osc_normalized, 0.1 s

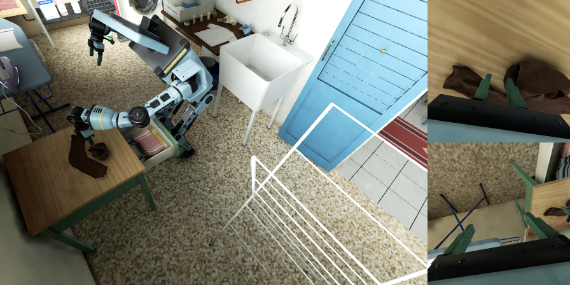R 406 -316 962, 41 0 -91, 0 100 0, 110. L 673 94 746, 7 1 -100, -14 99 0, 33. Base. Camera 645 1052 1806, -43 -40 -81, -77 62 10

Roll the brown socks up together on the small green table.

[0.000, 0.000, 0.000, 0.000, 0.000, 0.000, -1.00, -0.002, 0.024, -0.004, 0.000, 0.000, 0.000, 0.40, 0.000, 0.000, 0.000]
